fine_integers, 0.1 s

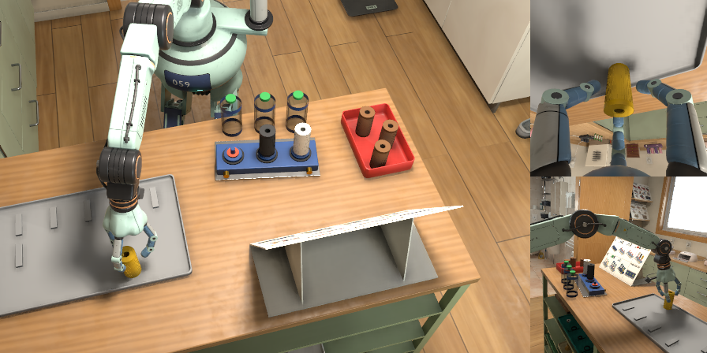R 744 -1 75, 34 -3 -94, 54 82 17, 58, tips 0 -38 147, 32 18 146, -32 18 146. Base. Camera 1308 361 1276, -56 -5 -83, -10 99 1
74362,-53,7480,8384,26672,1034,5840,0,-3755,14661,3199,1848,14642,-3236,1815,14636,0,0,0

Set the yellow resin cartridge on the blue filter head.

74373,-61,7493,8385,26660,1039,5596,0,-3167,14663,2711,1559,14645,-2747,1575,14639,-13,18,0
